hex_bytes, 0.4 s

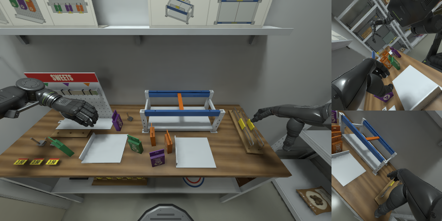R 349 307 223, 0 100 0, -26 0 97, 96, tips 15 -12 123, 21 106 124, 4 106 125, -13 107 122, -28 104 102. L -339 374 314, 35 93 -3, -92 35 19, 26, tips 15 -26 125, 21 -67 125, 4 -67 125, -13 -68 121, -27 -70 110. Base. Head 0 37. Camera 521, 0 68 73, 100 0 0

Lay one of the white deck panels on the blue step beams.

8057FF7FE8008008000008008008008008008008008008008008008008008008009EBA73A098E2887817BC8800800800800800800800800800800800800800800800800800800800800
